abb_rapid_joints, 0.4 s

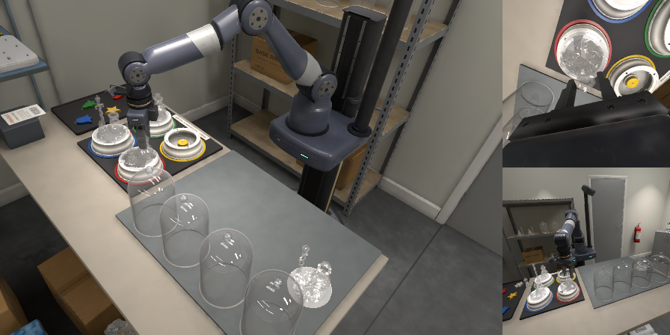R joints 20 53 52 0 75 25, 616 -199 126, 0 0 -100, -71 -71 0, 42. Torso joints 518. Base. Camera 1031 569 763, -58 -49 -65, -69 72 8
MoveAbsJ [19.7,53.0,52.0,-0.1,74.9,25.4], vmax, fine, tool0;
g_MoveTo 41.8;
Set_torso [518.2];
Set_base [0.0,0.0,0.0];

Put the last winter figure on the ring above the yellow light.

MoveAbsJ [19.7,52.8,51.8,-0.1,75.3,25.4], vmax, fine, tool0;
g_MoveTo 52.4;
Set_base [0.2,-0.1,0.0];
